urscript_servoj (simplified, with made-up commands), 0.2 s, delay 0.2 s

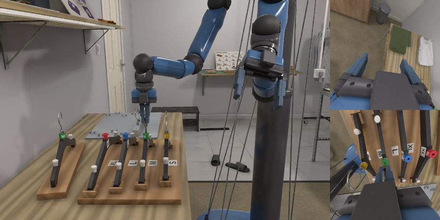R joints -33 32 70 0 -102 -39, 535 82 213, 0 -1 -100, 95 -30 0, 8. L joints 52 0 140 0 -100 25, 335 539 377, 40 50 -77, 91 -31 27, 94. Torso joints 828. Base. Camera 731 1122 528, -25 -93 -25, -96 26 -2
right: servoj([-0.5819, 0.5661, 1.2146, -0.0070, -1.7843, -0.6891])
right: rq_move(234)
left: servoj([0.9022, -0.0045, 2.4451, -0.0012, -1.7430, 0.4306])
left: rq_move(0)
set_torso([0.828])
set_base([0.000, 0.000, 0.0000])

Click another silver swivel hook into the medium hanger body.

right: servoj([-0.5802, 0.5627, 1.1895, -0.0071, -1.7561, -0.6908])
right: rq_move(255)
set_base([0.000, 0.000, 0.0001])
